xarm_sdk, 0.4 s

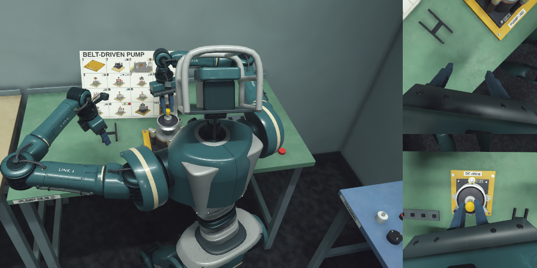R 404 -62 194, -26 2 -97, 9 100 0, 21. L 418 208 162, 5 -25 -97, -98 -18 0, 75. Base. Camera -550 465 1082, 59 -44 -68, -54 -84 7
right.set_servo_cartesian([403.5, -61.9, 194.4, 180.0, -15.0, 174.7])
right.set_gripper_position(159)
left.set_servo_cartesian([417.5, 208.4, 162.3, -179.8, -14.8, -79.9])
left.set_gripper_position(579)
base.move(0.0, 0.0, 0.0)

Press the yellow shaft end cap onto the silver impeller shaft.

right.set_servo_cartesian([397.9, -61.2, 192.8, 179.9, -15.0, 174.7])
right.set_gripper_position(82)
left.set_servo_cartesian([417.5, 208.3, 162.3, -179.8, -14.8, -79.9])
